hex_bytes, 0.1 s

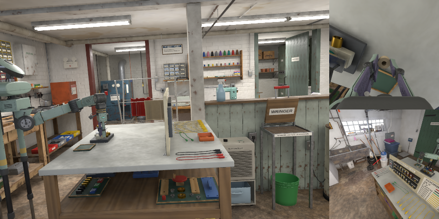R -442 375 1713, 0 100 0, 44 0 -90, 29. Base. Camera 1316, -1 13 99, 100 6 0

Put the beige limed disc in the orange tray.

7CF81D729800800800C92800800800
